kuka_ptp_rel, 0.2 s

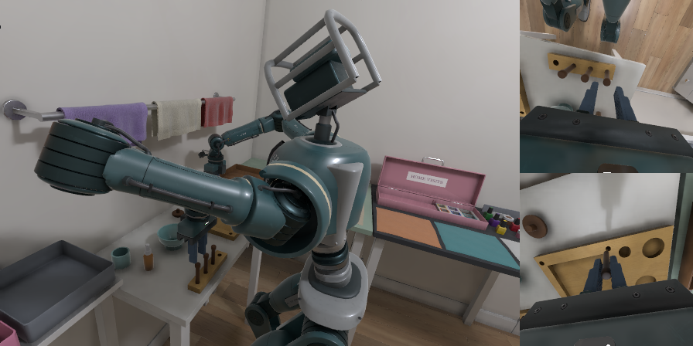R joints 109 47 -125 94 -78 68 -139, 488 -275 97, 0 0 -100, 1 -100 0, 15. L joints 120 42 -128 142 -89 62 -87, 276 153 117, 1 -1 -100, 0 100 -1, 30. Torso joints 357. Base. Camera -52 633 586, 32 -88 -36, -92 -38 10

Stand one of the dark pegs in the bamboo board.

R: PTP_REL {A1 -0.08, A2 -0.05, A3 0.01, A4 -0.25, A5 0.07, A6 -0.01, A7 -0.21}
R: GRIP(9.4)
L: PTP_REL {A1 -0.69, A2 -0.08, A3 0.47, A4 -0.16, A5 -0.31, A6 0.30, A7 0.24}
